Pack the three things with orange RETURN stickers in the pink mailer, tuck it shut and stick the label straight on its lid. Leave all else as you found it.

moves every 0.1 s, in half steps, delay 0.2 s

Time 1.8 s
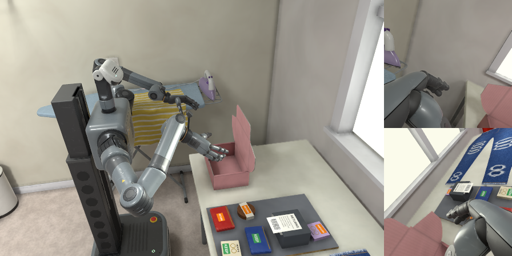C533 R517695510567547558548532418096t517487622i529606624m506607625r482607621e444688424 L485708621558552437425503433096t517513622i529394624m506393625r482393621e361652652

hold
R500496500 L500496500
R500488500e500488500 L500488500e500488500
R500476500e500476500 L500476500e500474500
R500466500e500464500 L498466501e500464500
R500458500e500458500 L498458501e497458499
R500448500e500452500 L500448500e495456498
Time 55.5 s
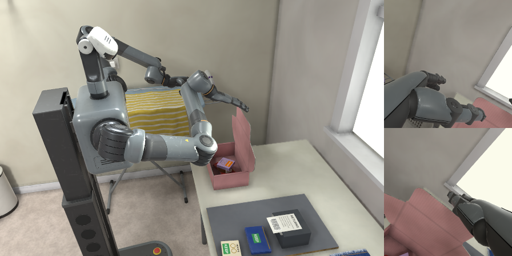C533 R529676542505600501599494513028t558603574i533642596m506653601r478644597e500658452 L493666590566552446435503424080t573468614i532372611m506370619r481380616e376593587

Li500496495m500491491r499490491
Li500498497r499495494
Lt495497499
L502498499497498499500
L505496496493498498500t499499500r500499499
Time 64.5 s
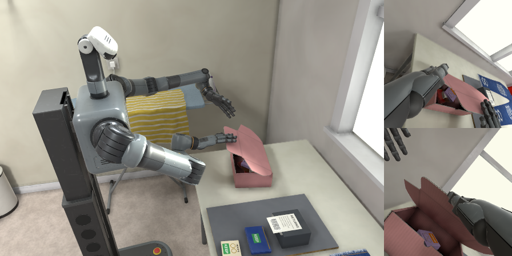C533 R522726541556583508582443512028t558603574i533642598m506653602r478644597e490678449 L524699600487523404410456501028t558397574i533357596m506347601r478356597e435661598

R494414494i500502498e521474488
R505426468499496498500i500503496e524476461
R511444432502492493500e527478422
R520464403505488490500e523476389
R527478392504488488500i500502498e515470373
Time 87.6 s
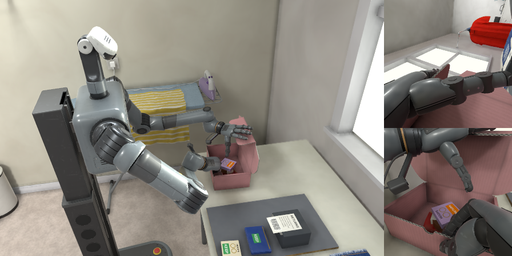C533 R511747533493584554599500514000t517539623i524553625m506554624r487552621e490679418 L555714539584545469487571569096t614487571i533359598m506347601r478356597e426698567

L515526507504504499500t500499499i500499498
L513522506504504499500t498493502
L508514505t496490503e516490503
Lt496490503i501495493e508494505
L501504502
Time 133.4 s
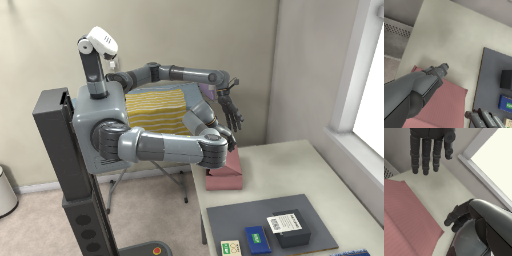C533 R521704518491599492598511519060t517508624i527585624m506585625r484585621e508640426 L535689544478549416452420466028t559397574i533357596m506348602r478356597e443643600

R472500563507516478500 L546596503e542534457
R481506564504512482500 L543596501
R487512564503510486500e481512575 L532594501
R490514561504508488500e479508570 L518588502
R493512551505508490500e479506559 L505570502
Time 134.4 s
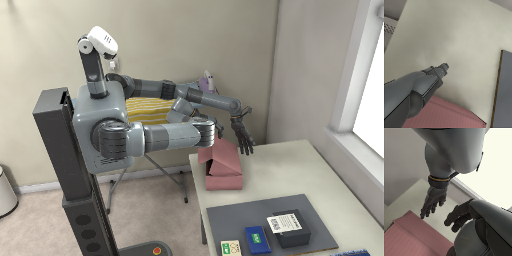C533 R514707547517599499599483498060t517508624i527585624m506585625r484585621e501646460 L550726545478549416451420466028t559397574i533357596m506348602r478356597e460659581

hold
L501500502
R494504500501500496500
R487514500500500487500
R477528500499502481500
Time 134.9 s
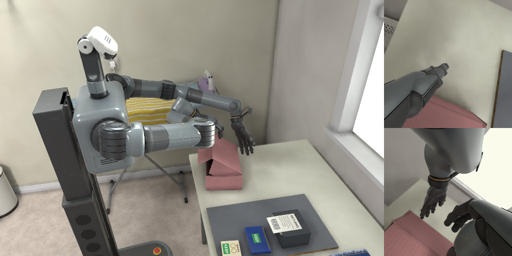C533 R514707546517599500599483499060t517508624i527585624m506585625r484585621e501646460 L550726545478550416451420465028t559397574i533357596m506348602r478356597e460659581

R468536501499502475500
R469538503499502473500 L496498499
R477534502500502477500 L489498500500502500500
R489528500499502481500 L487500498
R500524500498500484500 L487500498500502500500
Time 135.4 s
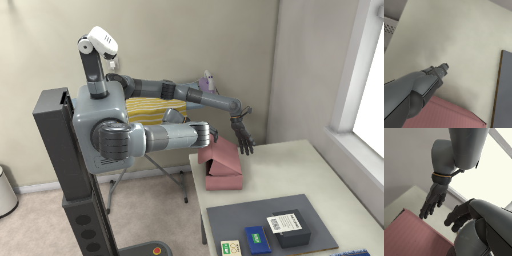C533 R508715547537593499593463497060t517508624i527585624m506585625r484585621e496651466 L550726545478550416451420465028t559397574i533357596m506348602r478356597e460659581

R506520500499500481500 L490498497
R508518499500500477500e483524511 L496498499
R510516498499500481500e484532504
R515518499e490528495
R523518498500500500500t500501500e497522486
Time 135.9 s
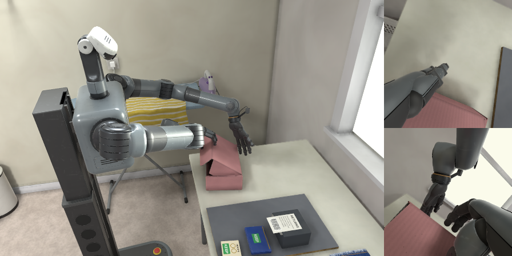C533 R509720547553585498585447497060t517508624i527585624m506585625r484585621e491656471 L547726545477550416451420466028t559397574i533357596m506348602r478356597e457659584

R527518499501500508500e504516482
R531518497501500515500
R532518499501500521500
R527520499501500521500
R523520498502500516500t500502500 L500502500500500500500
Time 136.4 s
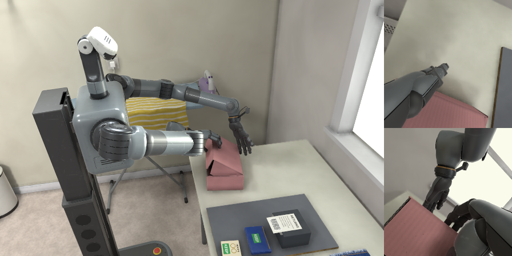C533 R515725547548588498588452497061t517508624i527585624m506585625r484585621e491661467 L547726545477550416451420466028t559397574i533357596m506348602r478356597e457659583

R513524500501500504500
R500526500500500489500t500503500 Lr500501501
R492526501499500481500e475528513
R489522500499500481500t501504500e474532510
R493516498500500487500e481524505
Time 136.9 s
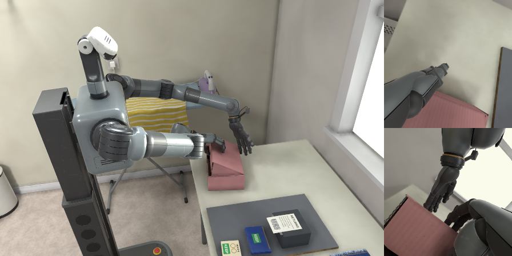C533 R518731546544590499590456497062t516507624i527585624m506585625r484585621e491663466 L548726545477550417450420466028t559397574i533357596m506348602r478355596e457659583

Rt501504500 Lr500501502
R500502500
hold
Rt501504500i500499501 Lr500500501
R500502500499498504500t501501500i500502501m500502500r500502500
R502502499500496511500 Lr500501501
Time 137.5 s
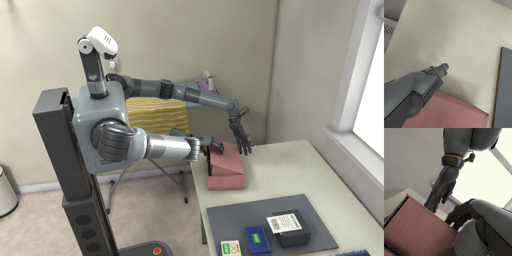C533 R517734546551586498586449497061t517508623i527586624m506586625r484585621e487668467 L548726545477550417450420466028t559397574i533357596m506348602r478355596e457659583

R501502497501496519500t501500500i500501500 Lr500502502
R499502498501498527500m500501500
R497504499501498532500 Lr500501501
R497506499500500536500 Lr500500499
R497508499500500536500m500499500 L497500499r500499498
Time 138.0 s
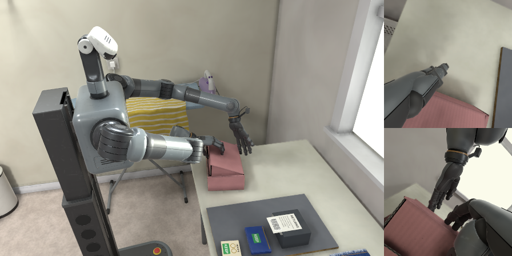C533 R516734546539592500592461499066t517506623i527589625m506589625r484587621e490667464 L548726545477550417450420466028t559397574i533357596m506348602r478357599e457659583

R498510501500500536500m500498500e512494485
R498510501500498536500t499502500i500499499 Lr500498497
R501508502502498533500m500498500 Lr500498496
R500512500501500527500 Lr500498495
R500512500501500519500t500501500i500501500m500497500 Lr500497495
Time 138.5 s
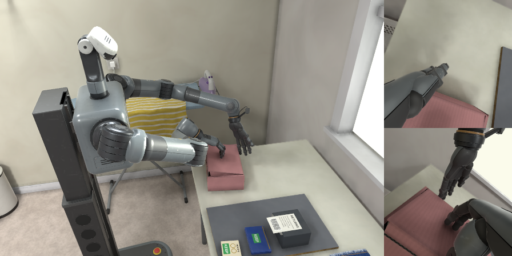C533 R514736546507600500600493500065t517507623i527587625m506589624r484587621e494666459 L547726545477550417450420466028t559397574i533357596m506348602r478359601e457659584

R500514500500500513500t500499500 Lr500496494
R500514500499500509500t500498500 Lr500499499
R498512501 Lr500500501
hold
Rm500498501
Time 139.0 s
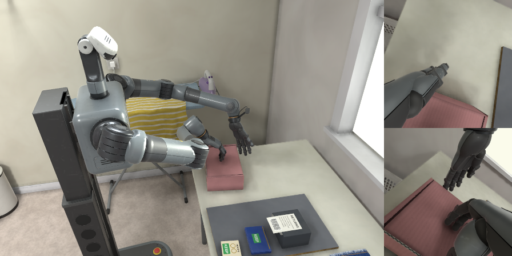C533 R514739546491600500600509500064t517507623i527588624m506588624r484587621e494667457 L547726545477550416451420466028t559397574i533357596m506348602r478355595e457659584

hold
Ri500500501
R499496496t500497500i500503501m500502501r500503500 L504492505
R498478490 L510476511
R506458476500500500500i500502500m500503500 L513460523500502500500
R515444454500498494500e533474450 L507450531
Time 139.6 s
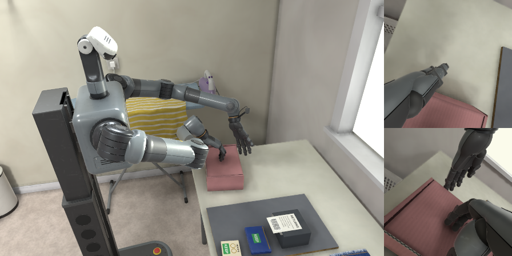C533 R514739546491600500600509500065t517506623i527588625m506587625r484588621e494667457 L548726545477550416451420466028t559397574i533357596m506348602r478356597e457659584

R526444431500498487500e536470429 L487456541501506497500
R535448415500498483500e532472414 L456468550501512497500
R541454408501496480500e527472405 L434480558501516497500
R542458406501496478500e520470403 L426484561501516497500
R542458406499496479500e512468404 L428484558501516497500
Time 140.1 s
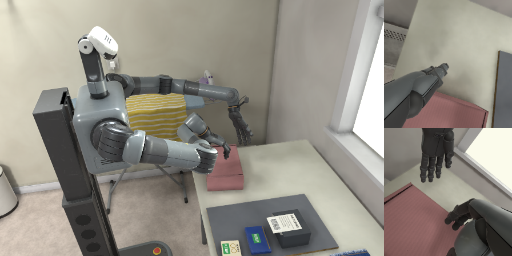C533 R519726532499600500600501501070t517504623i528590625m506590625r484590621e501661442 L545715555474551418448421468028t559397574i533357596m506348602r478356597e454654589

R542458404499496481500e506462404 L431486555499516498500
R542460404499496481500 L442490547499514498500
R543460403499496479500 L459492534499510498500
R545468401501496480500e478466404 L477496519
R546480398501498480500e471466408 L490498508500502500500
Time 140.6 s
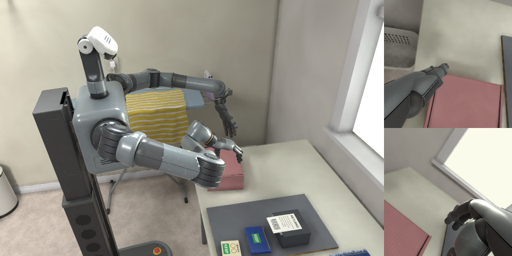C533 R531714506518598501598482505070t517504623i528590625m506590625r484590621e504652415 L526711570464552423442423475028t559397574i533357596m506348602r478356597e439650600

R545494396500498483500e463468411
R545504396500498483500e457472416
R545512396501498485500e453474424
R544516399503496484500e449480431
R544518399503496484500e451482441
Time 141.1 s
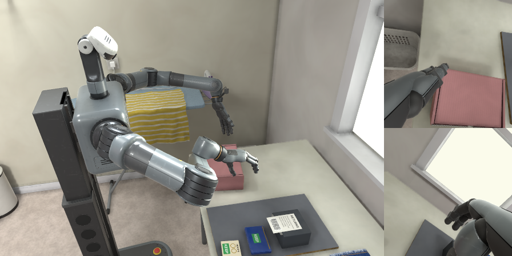C533 R544710479535594503593465508070t517504623i528590625m506590625r484590621e496643390 L523711572462552424441423476028t559397574i533357596m506348602r478356597e437649602

R545516396501498485500e451482448
R545516396501498485500e455486457
R545518396503498484500e462486467
R542530412502498487500
R535550438501498491500
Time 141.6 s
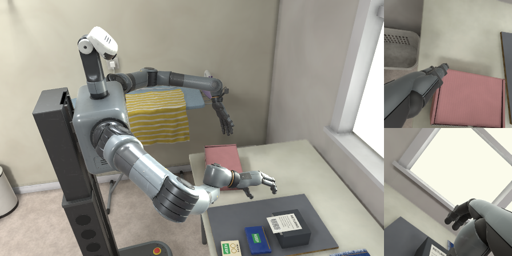C533 R556714451547588505587452510070t517504623i528590625m506590625r484590621e482638375 L523711572462552424441423476028t559397574i533357596m506348602r478356597e437649602

R526558465
R517552488501500497500
R508532499
R501514502
hold
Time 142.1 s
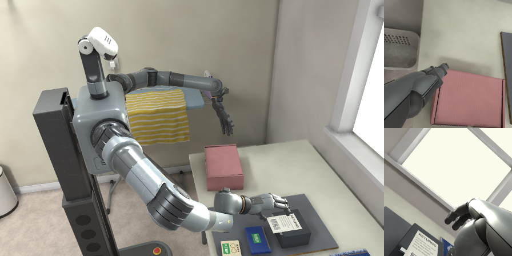C533 R565726437554584507583446511070t517504623i528590625m506590625r484590621e480643374 L523711572462552424441423476028t559397574i533357596m506348602r478356597e437649602

hold
hold
Lt500501501i499507507m500501501
Lt501505506i495542522m500520516r501509509
Lt501517516i492586508m500577521r505554524
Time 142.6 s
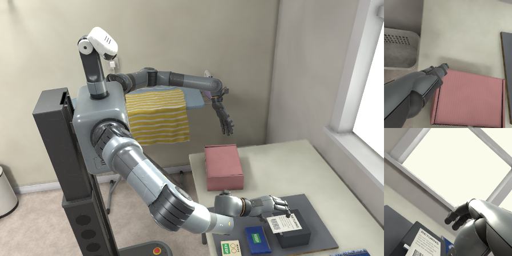C533 R565728437554584507583446511070t517504623i528590625m506590625r484590621e481644374 L523711572462552424441423476028t558397574i533358596m506348602r478356597e437650602

Lt493527522i492591466m500607485r509597501
Lt479534523i496559447m500588448r508594459
Lt480523515m500541445r504556443
Lt486510504i500501485
Lt494504500i500500496
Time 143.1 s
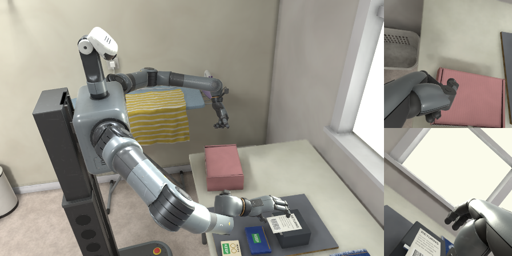C533 R565728437554584507583446511070t517504623i528590625m506590625r484590621e481644374 L523711572462552424441423476000t548426598i524458572m506459584r487459588e437650602

Lt497503500m500500495r500500494
R498508501t500506500i500497499m500495499r500496500 Lt499504501r500499495
R494522502 Lt499502501
R494536502t500506500i500496500m500495500r500496500e509518512 Lt499501501i500500499
R496542501t500505500i499494500m500495500r500496500
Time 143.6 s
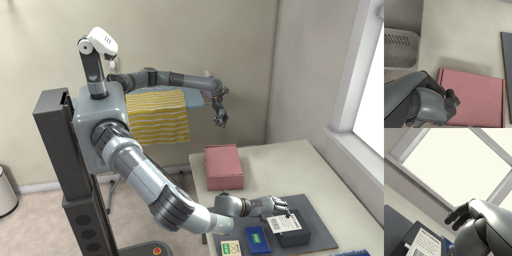C533 R565729437554584507583446511066t517506623i527589625m506587624r484588621e481645374 L523711572462552424441423476000t539435601i525458565m506460565r487463560e437650602

R500542500t500505500i499494500m500495500r500495500
R502540499i499495500m500495500 Lt498499500
R509528501t500504500i500495500m500495500r500495500
R513518502t500504500i500495500m500495500r500495500
R518508502t500504500i500495500m500495500r500495500
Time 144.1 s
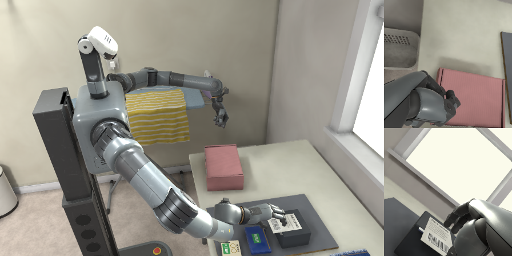C533 R565739437554584507583446511051t517513623i527581624m506580624r484582621e483651378 L523711572462552424441423476000t538436602i525458565m506460565r487463559e437649602

R518504504t500504500i500495500m500495500r500495500
R516496503t500504500i500495500m500496500r500495500
R509490501t500504500i500496500m500495500r501494500
R502486499t500504500i500496500m500496500r501494500 Lt499500499
R498486501t500504500i500496500m500496500r501494500
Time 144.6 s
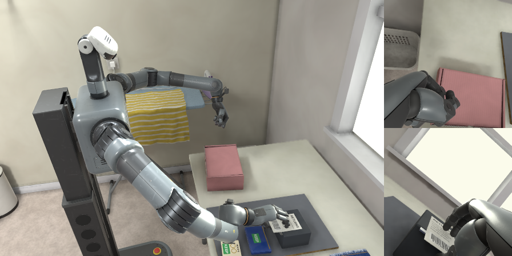C533 R569741438554584507583446511038t517519623i526573624m506573624r485574621e484654380 L523711572462552424441423476000t538436602i525458565m506460565r487463559e437649602

R497490499t500504500i500496500m500496500r501494500
R496494499t500504500i500496500m500496500r501494500
R496498499t500504500i500496500m500496500r501494500
R496500499t500504500i500496500m500496500r501494499 Lt499499500
R496500499t500504500i500496500m500496500r501494499
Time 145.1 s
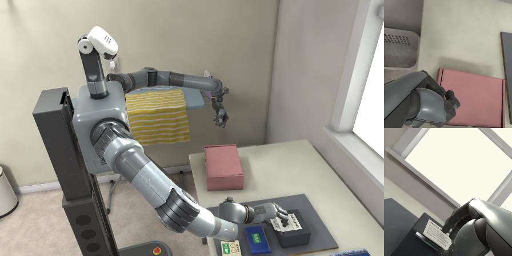C533 R568738438554584507583446511026t517524623i525568624m506566624r486565621e484652379 L523711572462552424441423476000t538437602i525458565m506460565r487463559e437649602

R496500499t500504500i500496500m500496500r501494500
R494498500t500504500i500496500m500495500
R494498500t500505500i500496500m500495500r500495500
R495500498t500505500i500496500m500495500r501494500e502492499
R497500497t500505500i500496500m500495500
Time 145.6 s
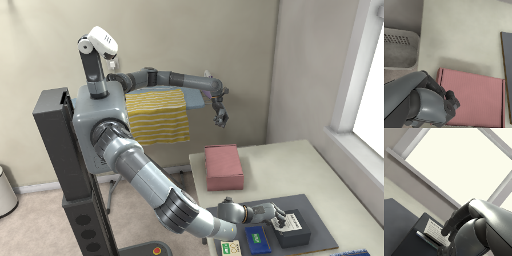C533 R567738438554584507583446511015t517530624i525562625m506560624r487557621e483652378 L523711572462552424441423476000t538437602i525458565m506460565r487463559e437649602

R497498499t500505500i500495500m500495500
Rt500505500i500495500m500495500
R504492501t500505500i500495500
R513478502t500505500i500495500
R523464504t500504498i500498499m500499499r500498499
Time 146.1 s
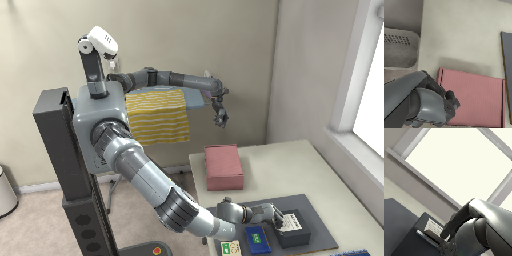C533 R566738437554584507583446511001t517536624i524555625m506553625r487551621e484651378 L523711572462552424441423476000t538437602i525458565m506460565r487463559e437649602

R527458505t501508497i500497498m500498499r500497499
R527456505t501512495i500495497m500496498
R529452504m500496498
R527448503m500495498e503472497
R525440504r500499500e503468497
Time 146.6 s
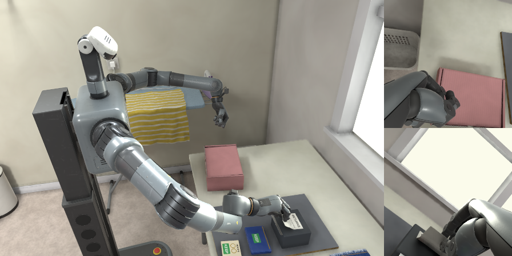C533 R573728438554584507583446511000t517540623i524553624m506553625r487549621e484647378 L523711572462552424441423476000t538437602i525458565m506460565r487463559e437649602

R520432501e500462494
R516428503m500495497
R513434502
R511448500
R507466502
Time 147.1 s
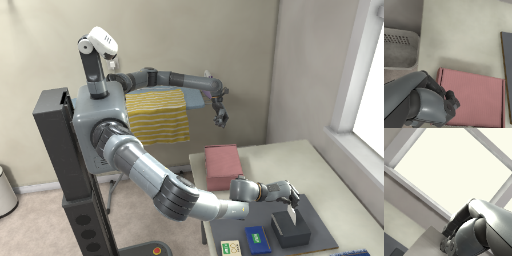C533 R579711439554584507583446511000t517540623i524553624m506552624r487548621e484638376 L523711572462552424441423476000t538437602i525458565m506460565r487463559e437649602

R503486501
hold
hold
R490500519499500498500
R478500544
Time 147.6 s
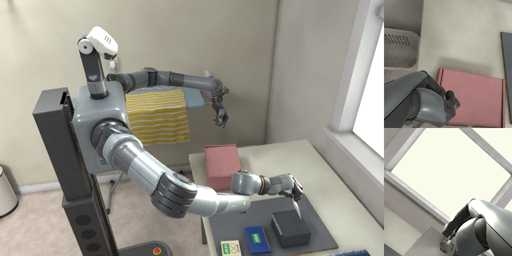C533 R580705440554584507583446511000t517540623i524553624m506552624r487548621e483634375 L523711572462552424441423476000t538437602i525458565m506460565r487463559e437649602

R463498573501502497500e525510523
R454498591501504496500
R448498602
R447498605499504498500e539532548
R445498605501504496500e542532557
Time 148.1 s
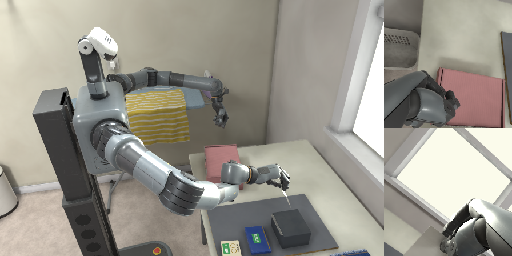C533 R572705456556582506582443509000t517540623i524553624m506552624r487548621e487637379 L523711572462552424441423476000t538437602i525458565m506460565r487463559e437650602

R445500605501504496500e541540566
R445502607e538546574
R447500607499504498500e535546583
R447502607499504496500e531544591
R445506607501504496500e526542599
